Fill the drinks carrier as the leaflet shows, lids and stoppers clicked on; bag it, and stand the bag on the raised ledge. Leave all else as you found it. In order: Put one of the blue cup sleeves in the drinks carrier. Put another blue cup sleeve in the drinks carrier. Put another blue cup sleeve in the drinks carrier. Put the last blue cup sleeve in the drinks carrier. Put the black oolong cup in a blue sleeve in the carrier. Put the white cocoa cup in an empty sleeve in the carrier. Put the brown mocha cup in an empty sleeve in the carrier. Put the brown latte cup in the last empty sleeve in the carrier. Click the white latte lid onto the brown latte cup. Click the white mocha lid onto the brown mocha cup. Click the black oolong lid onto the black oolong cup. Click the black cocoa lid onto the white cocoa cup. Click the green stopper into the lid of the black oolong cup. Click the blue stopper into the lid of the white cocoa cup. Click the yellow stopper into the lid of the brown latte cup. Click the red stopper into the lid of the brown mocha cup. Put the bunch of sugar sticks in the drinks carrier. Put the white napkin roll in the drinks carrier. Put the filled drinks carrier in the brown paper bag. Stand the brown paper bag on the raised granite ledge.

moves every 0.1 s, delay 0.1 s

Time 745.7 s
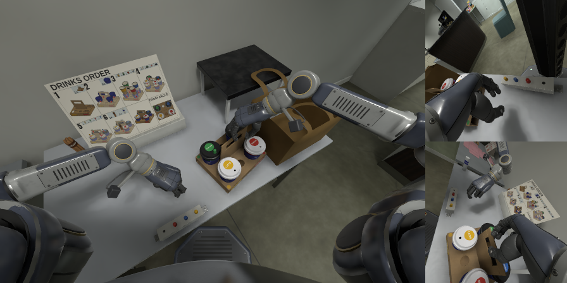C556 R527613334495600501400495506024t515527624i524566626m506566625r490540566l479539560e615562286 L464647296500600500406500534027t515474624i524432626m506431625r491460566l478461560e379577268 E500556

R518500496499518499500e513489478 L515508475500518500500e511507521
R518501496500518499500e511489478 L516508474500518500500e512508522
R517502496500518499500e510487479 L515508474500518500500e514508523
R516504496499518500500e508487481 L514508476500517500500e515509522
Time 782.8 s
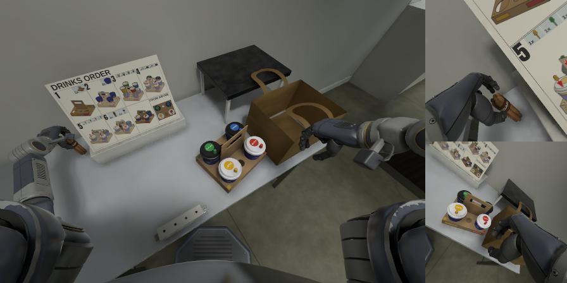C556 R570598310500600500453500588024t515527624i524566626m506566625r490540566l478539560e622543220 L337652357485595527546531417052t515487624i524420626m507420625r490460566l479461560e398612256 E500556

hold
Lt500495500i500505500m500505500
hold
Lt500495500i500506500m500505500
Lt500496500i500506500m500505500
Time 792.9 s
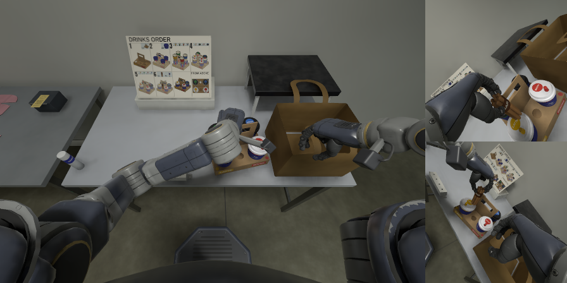C556 R570598310500600500453500588024t515527624i524566626m506566625r490540566l478539560e622547220 L522611339508595529475530408027t515476624i524435625m506433625r490457556l478459551e445612297 E500556

L519524508e508502497
L505533502e495511488
L498536499
L497534499
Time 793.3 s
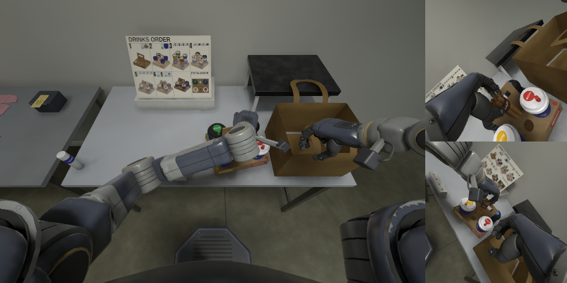C556 R570598310500600500453500588024t515527624i524566626m506566625r490540566l478539560e622547220 L533620343509595529474531408027t515476624i524435625m506433625r490457556l478459551e449612297 E500556

L499533499
L499530499
L499518499
L499506499
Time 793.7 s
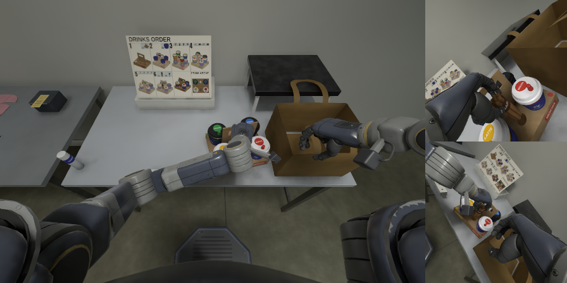C556 R570598310500600500453500588024t515527624i524566626m506566625r490540566l478539560e622547220 L533635344509595530474531409027t515476624i524435625m506433625r490457556l478459551e446617290 E500556

hold
L498499499
hold
hold
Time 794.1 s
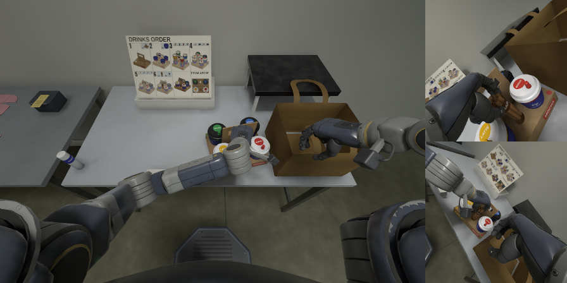C556 R570598310500600500453500588024t515527624i524566626m506566625r490540566l478539560e622547220 L532637344509595530474531409027t515476624i524435625m506433625r490457556l478459551e446618289 E500556

L498502497
L497504496
L497505497
L498505498i497511497
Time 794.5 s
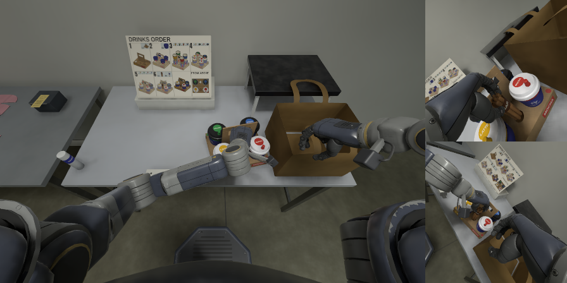C556 R570598310500600500453500588024t515527624i524566626m506566625r490540566l478539560e622547220 L532638343509595530474531409027t515476624i524435625m506433625r490457556l478459551e445619288 E500556

L499506499e499499501
L499507499
L499504499
hold
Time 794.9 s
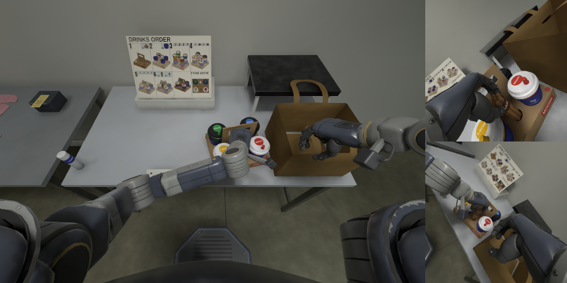C556 R570598310500600500453500588024t515527624i524566626m506566625r490540566l478539560e622547220 L532640343510595530474532409027t515476624i523435625m506433625r490457556l478459551e444619288 E500556

hold
hold
L498495499
L499488499
L501489503498499502500
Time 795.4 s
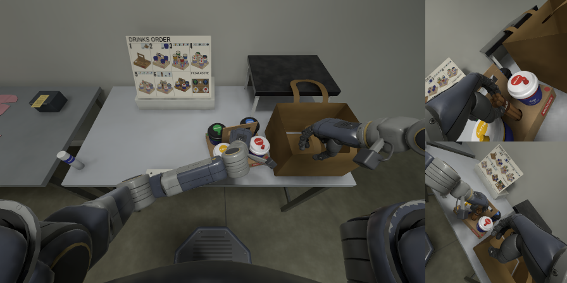C556 R570598310500600500453500588024t515527624i524566626m506566625r490540566l478539560e622547221 L532640343509595530474531409027t515476624i523435625m506433625r490457556l478459551e444619288 E500556

L502494505495499503500
L501497503496500502500
L500499500
hold
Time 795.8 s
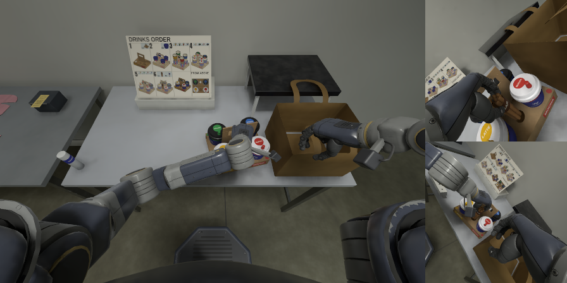C556 R570598310500600500453500588024t515527624i524566626m506566625r490540566l478539560e622547220 L532637344506597525474526407027t515476624i523435625m506433625r490457556l478459551e447616292 E500556

hold
L500501499
L501504498
L500505498
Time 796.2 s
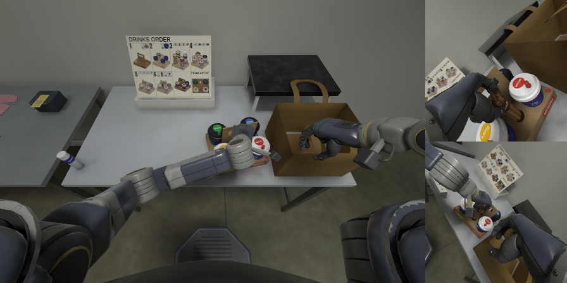C556 R570598310500600500453500588024t515527624i524566626m506566625r490540566l478539560e622547220 L533638344506597525474526407027t515476624i523435625m506433625r490457556l478459551e448616292 E500556

L499505499
L499506499t500480494i499511497m501508497
L499507499
L499504499
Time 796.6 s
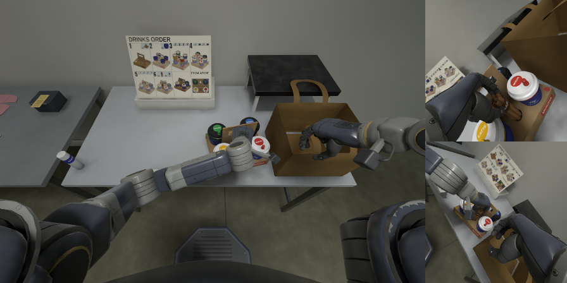C556 R570598310500600500453500588024t515527624i524566626m506566625r490540566l478539560e622547220 L533640344506597525474526407027t515476624i523435625m507433625r490457556l478459551e447617291 E500556

hold
hold
L498509499
L498518499500500499500t503479494m499509497
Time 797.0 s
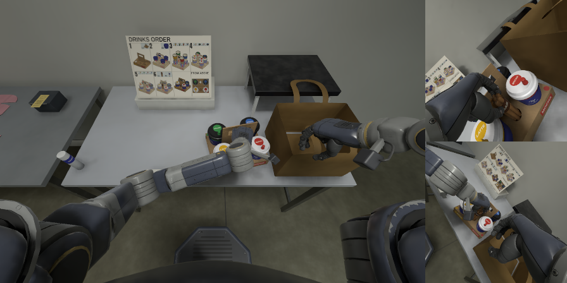C556 R570598310500600500453500588024t515527624i524566626m506566625r490540566l478539560e622547220 L533642344506597525474526407027t514476624i524435625m507433625r490457556l478459551e447617290 E500556

L498521499e496504494
L498520499500500499500e496503495
L498512499
hold
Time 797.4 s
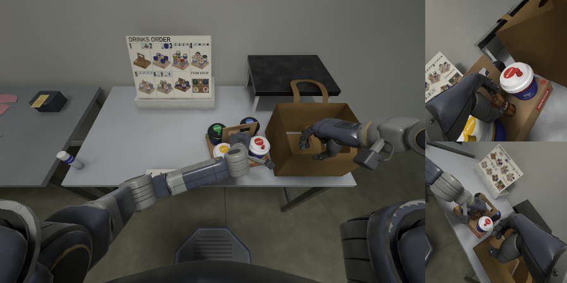C556 R570598310500600500453500588024t515527624i524566626m506566625r490540566l478539560e622547220 L533651344507597525474526407027t514476624i524435625m506433625r490457556l478459551e446619287 E500556

hold
hold
Lt502489498i499505499m500505499
Lt501500500i500501500m500501500
Lt500501500i500499500m500499500
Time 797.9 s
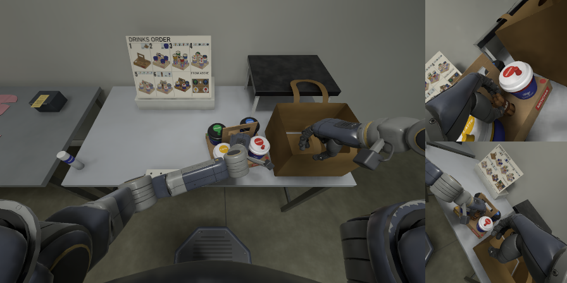C556 R570598310500600500453500588024t515527624i524566626m506566625r490540566l478539560e622547220 L533651344507597525474526407028t514476624i524435626m506432625r490457556l478459551e445619287 E500556

Lt499502500i500497500m500497500
Lt499503500i500496500m500496500
Lt500507500i500490500m500492500r500501502l500501501
Lt501508500i500488500m500490500r500504504l501503503
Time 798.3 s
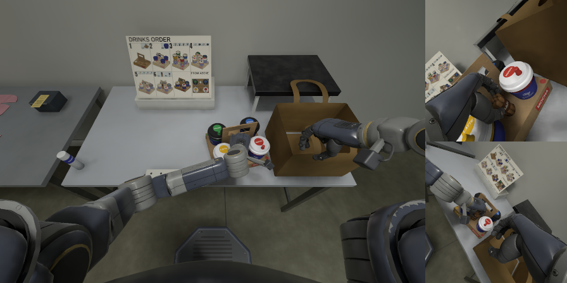C556 R570598310500600500453500588024t515527624i524566626m506566625r490540566l478539560e622547220 L533651344507597525474526407035t514480624i524431626m506429625r490457556l478459551e446619287 E500556

Lr500501505l501502505
L499500499r500501503l500501503
Lr500499504l500500502
Ll500500502
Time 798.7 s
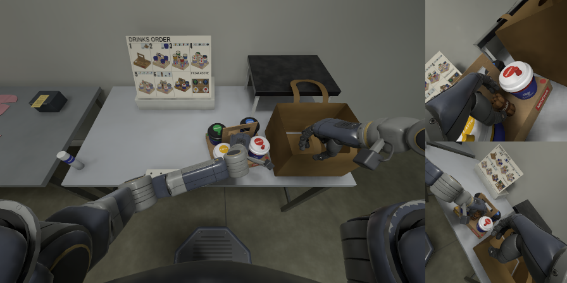C556 R570598310500600500453500588024t515527624i524566626m506566625r490540566l478539560e622547220 L533651344507597525474526407052t515487624i524420626m506420626r490459561l478461555e446619287 E500556

Lr500499503
L499492499r500500502l501500502
L499479499
L497468499r500501501l500500502
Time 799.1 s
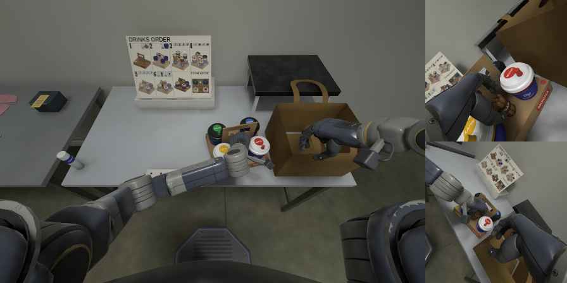C556 R570598310500600500453500588024t515527624i524566626m506566625r490540566l478539560e622547220 L532649344507597525474526407052t515487624i524420626m506420626r490459564l479461558e446619287 E500556

L493461498499499499500
L487456497499497499500r500501501e498491512
L479455495499496499500e495492511
L468462493499496498500e488499502
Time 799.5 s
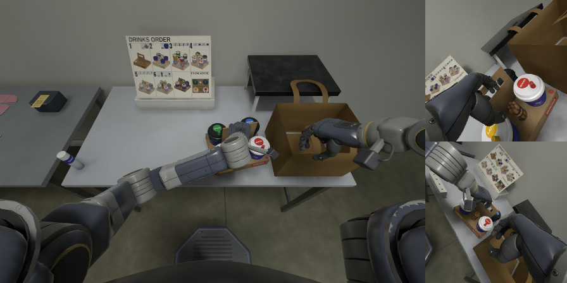C556 R570598310500600500453500588024t515527624i524566626m506566625r490540566l478539560e622547220 L529631343508597524477525406052t515487624i524420626m506419626r490460566l478461559e446617291 E500556

L457476491498495497500e480507488
L450489490498494498500e475513476
L447496489498494498500e475517466
L446500488498494498500e477518458
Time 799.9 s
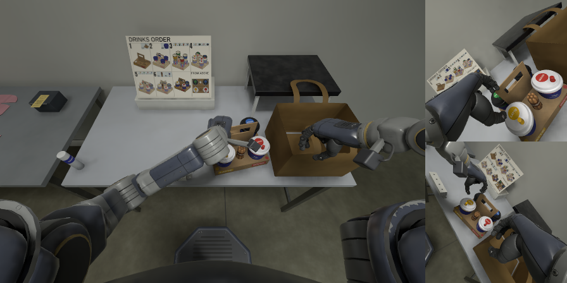C556 R570598310500600500453500588024t515527624i524566626m506566625r490540566l478539560e622547220 L510622340510597523485524404052t515487624i524420626m506419626r490460566l478461559e437619286 E500556

L446501489498494498500
L446501489498495498500
L446501488498495498500
L447500488498494498500
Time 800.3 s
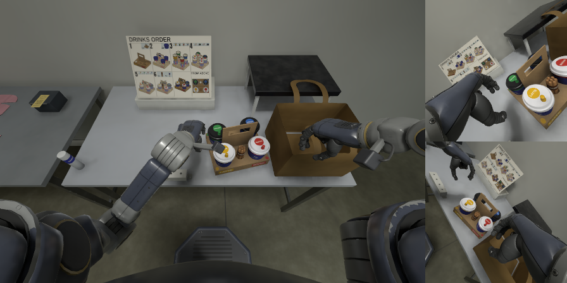C556 R570598310500600500453500588024t515527624i524566626m506566625r490540566l478539560e622547220 L486622335512597521494521402052t515487624i524420626m506419626r490460566l478461559e431627264 E500556

L447499489498494498500
L447500491498494498500
L446501492498494498500
L446501493498495498500
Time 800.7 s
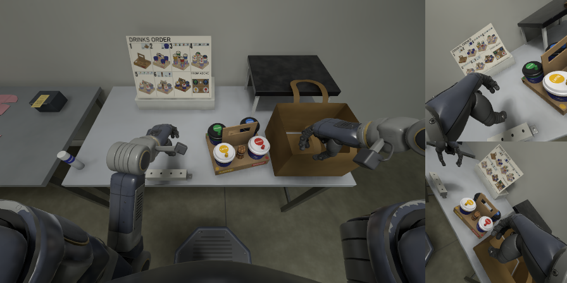C556 R570598310500600500453500588024t515527624i524566626m506566625r490540566l478539560e622547221 L463622331514597519504518402052t515487624i524420626m506419626r490460566l478461559e445631242 E500556

L445500493499495498500
L445500495499494498500
L445500496498494497500
L445500498498494497500
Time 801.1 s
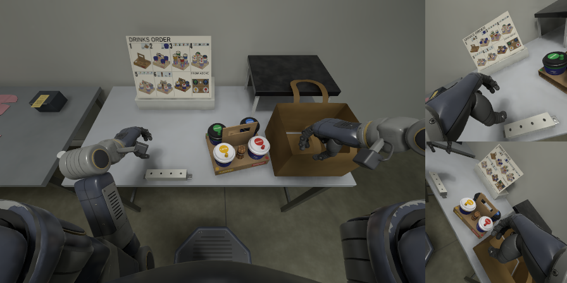C556 R570598310500600500453500588024t515527624i524566626m506566625r490540566l478539560e622547221 L439622329517597518513516402052t515487624i524420626m506419626r490460566l478461559e449631242 E500556

L445500499498494498500e462498507
L446500500498494498500e460495504
L446500501498494498500
L446499503499495498500
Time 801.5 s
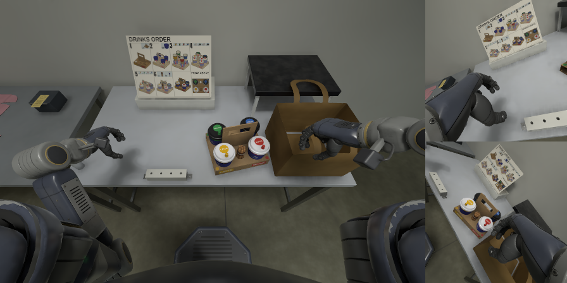C556 R570598310500600500453500588024t515527624i524566626m506566625r490540566l478539560e623547220 L415622329519597517522512403052t515487624i524420626m506419626r490460566l478461559e433630245 E500556

L446499504499495497500
L447500505498494497500
L447500505498494498500
L447500505499494498500e468484504
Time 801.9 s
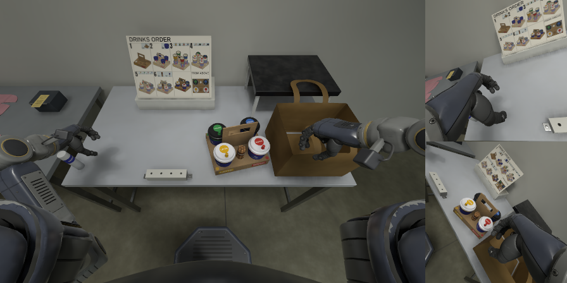C556 R570598310500600500453500588024t515527624i524566626m506566625r490540566l478539560e623547220 L391622332522596515530508405052t515487624i524420626m506419626r490460566l478461559e418625248 E500556

L447499505499494498500
L446499504499494498500
L447500505499494498500
L449504505498494498500
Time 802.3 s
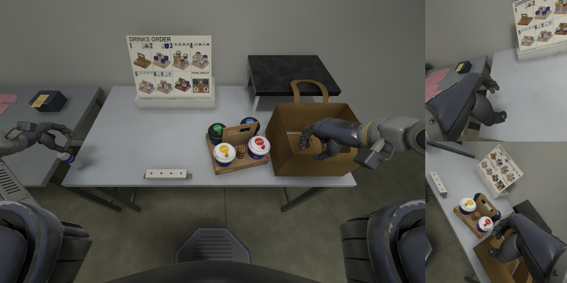C556 R570598310500600500453500588024t515527624i524566626m506566625r490540566l478539560e623547220 L367622335525596515539505408052t515487624i524420626m506419626r490460566l478461559e404617250 E500556

L449510505498494499500
L455521504499494499500e484484507
L465534503499495498500
L478532501499496499500
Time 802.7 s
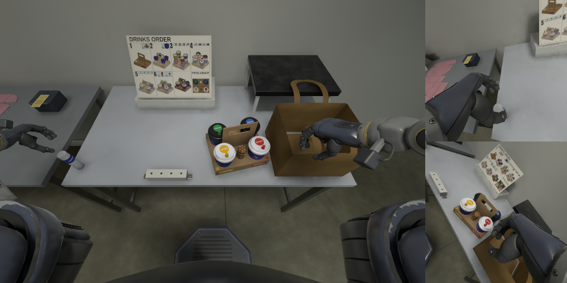C556 R570598310500600500453500588024t515527624i524566626m506566625r490540566l478539560e623547220 L346629337527595515546500411052t515487624i524420626m506419626r490460566l478461559e394609255 E500556

L492516500
hold
L502500499
hold
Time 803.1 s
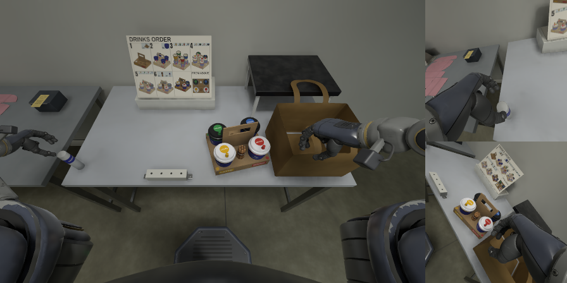C556 R570598310500600500453500588024t515527624i524566626m506566625r490540566l478539560e623547220 L342635338527595515549500413052t515487624i524420626m506419626r490460566l478461559e394608256 E500556

hold
hold
hold
L502499499
hold
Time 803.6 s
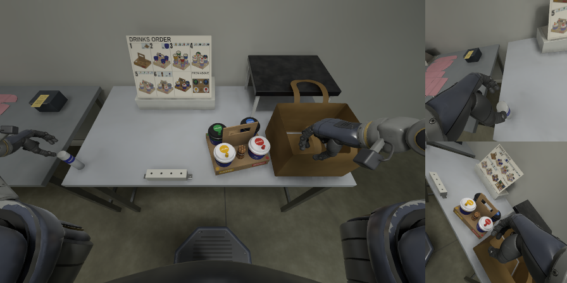C556 R570598310500600500453500588024t515527624i524566626m506566625r490540566l478539560e623547220 L343636338527595515549500413052t515487624i524420626m506419626r490460566l478461559e394608256 E500556

hold
hold
L500510498
L500520496
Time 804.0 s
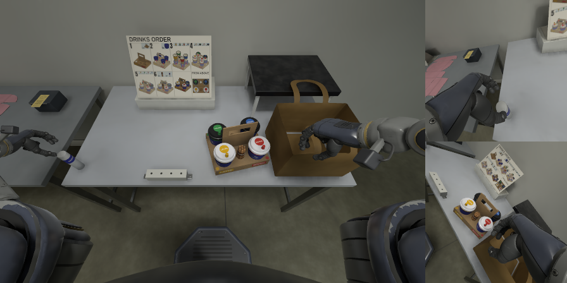C556 R570598310500600500453500588024t515527624i524566626m506566625r490540566l478539560e623547220 L343636338527595515549500413052t515487624i524420626m506419626r490460566l478461559e394608256 E500556

L501522496
L500519497
L500517498
L501516499
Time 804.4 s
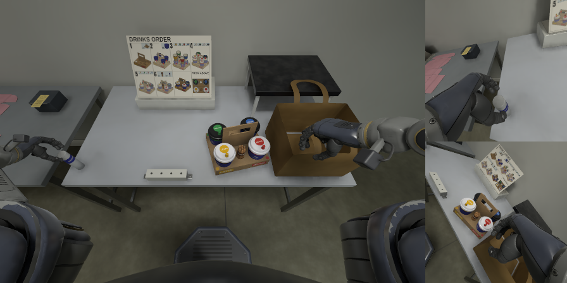C556 R570598310500600500453500588024t515527624i524566626m506566625r490540566l478539560e623547220 L343645337527595515549500413052t515487624i524420626m506419626r490460566l478461559e397611256 E500556

L501509499
L500502499
hold
hold
hold
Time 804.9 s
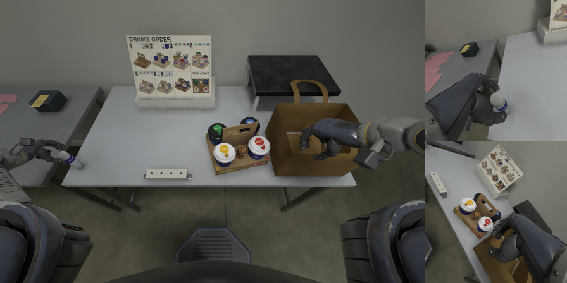C556 R570598310500600500453500588024t515527624i524566626m506566625r490540566l478539560e623547220 L343649337527595515549500413052t515487624i524420626m506419626r490460566l478461559e398612256 E500556

hold
Lt500495500i500505500m500505500
L501499499501500500500
Lt500495500i500506500m500505500
Lt500496500i500506500m500505500
Lt500496500i500506500m500505500
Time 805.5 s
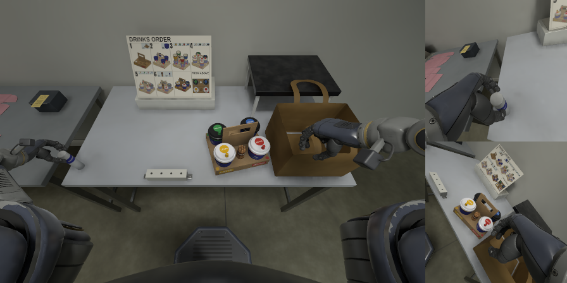C556 R570598310500600500453500588024t515527624i524566626m506566625r490540566l478539560e623547220 L343649337527595515549500413043t515483624i524425626m506424625r490460566l478461559e398612256 E500556

Lt500496500i500507500m500505500
Lt500496500i500507500m500505500
Lt500496500i500507500m500506500
Lt500501500i500507500m500506500
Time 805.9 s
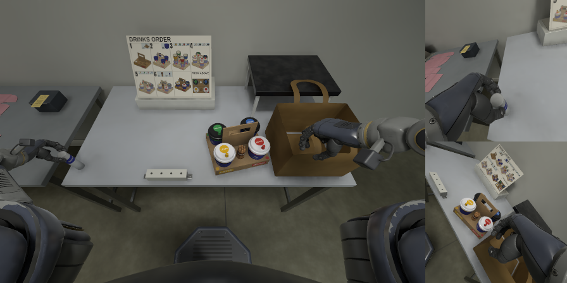C556 R570598310500600500453500588024t515527624i524566626m506566625r490540566l478539560e623547220 L343649337527595515549500413031t515478624i524433626m506431626r490460566l478461559e398612256 E500556

Lt500495499i499503499m500502499
Lt501486497i499505498m500503498r500500498l501499498
Lt502477495i499507497m500506497r500500497
Lt502479495i499509497m499508497l501500497
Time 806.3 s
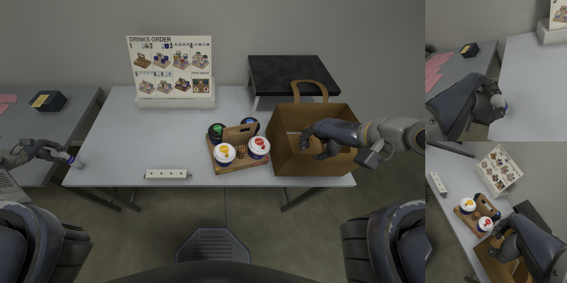C556 R570598310500600500453500588024t515527624i524566626m506566625r490540566l478539560e623547220 L343649337527595515549500413028t515478624i524437626m506433625r490460565l479461559e398612256 E500556

Lt502480494i498512496m499510496r500500497l500500498
L500492499m499511496r500500497l500500498
L500480499t501481495r500500497l500500498
L505469500r500500497l500499498
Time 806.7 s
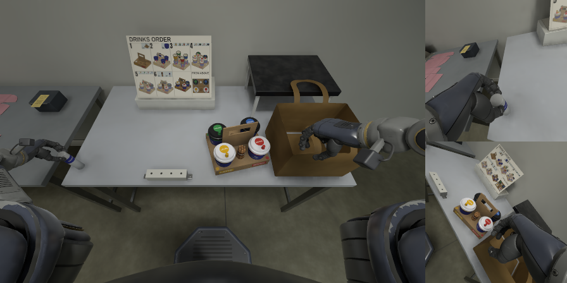C556 R570598310500600500453500588024t515527624i524566626m506566625r490540566l478539560e623547220 L343648337527595515549500413024t515474624i524437625m506434625r491460561l479460556e398612256 E500556

L513464502500502500500e495496497
L523462504500504500500t502481495m500508497r499499497l500499498e496497497
L532462505500505500500
L537462506500506500500
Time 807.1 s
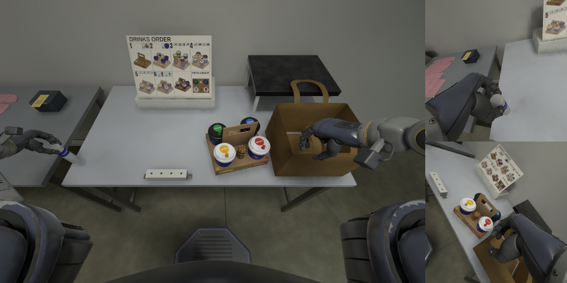C556 R570598310500600500453500588024t515527624i524566626m506566625r490540566l478539560e623547220 L348633338527595515546501411023t515474624i524438625m506435625r490460558l479459553e396610255 E500556

L538463507500506499500r500499499l500499498
L540465508500507499500
L542469508500507499500
L545474508500506499500r500498499e499498507
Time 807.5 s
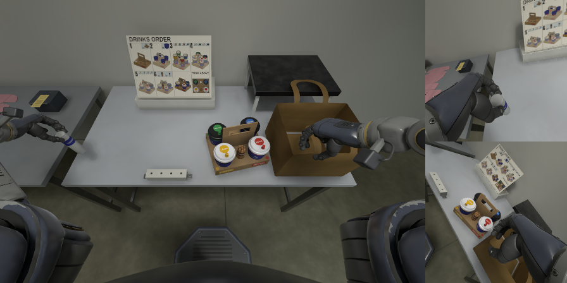C556 R570598310500600500453500588024t515527624i524566626m506566625r490540566l478539560e623547220 L365617341528595512538501408023t515474624i524438625m506435625r490458556l478458551e396610256 E500556

L548480509500507500500e501499507
L550486509500507500500
L551492509500506499500
L551497510500506499500
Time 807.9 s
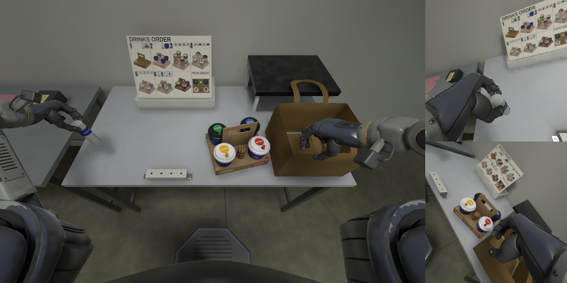C556 R570598310500600500453500588024t515527624i524566626m506566625r490540566l478539560e623547220 L386608345529595509529501404023t515474624i524438625m506435625r490457556l478458551e397610260 E500556

L552499510500506500500
L552499509500506500500e507503511
L551499509500506499500e506501512
L551499510500506499500e507501514
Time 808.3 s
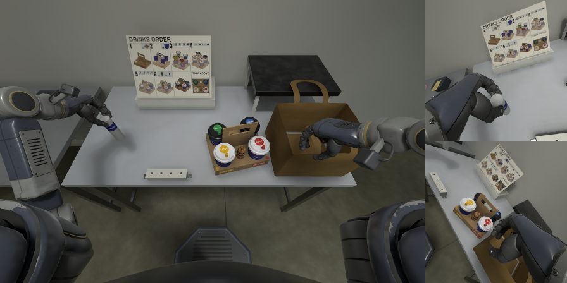C556 R570598310500600500453500588024t515527624i524566626m506566625r490540566l478539560e623547220 L409607349530595506520500402023t515474624i524438625m506435625r490457556l478458551e401613264 E500556

L552500510500506500500
L552500509500506500500
L551499509500506500500
L551499510500506500500
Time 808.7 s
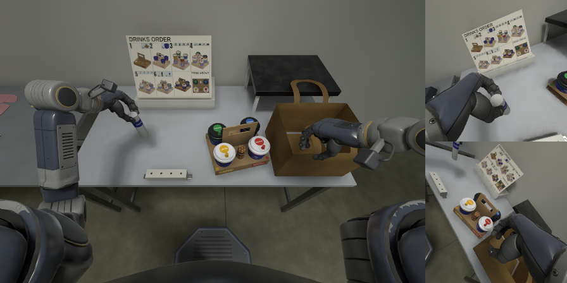C556 R570598310500600500453500588024t515527624i524566626m506566625r490540566l478539560e623547220 L432607354530595503511500401023t515474624i524438625m506435625r490457556l478458551e405613272 E500556

L551499510501506500500e509494522
L551499510501506499500e509493522
L551500509500506499500e512492524
L551500509500506500500
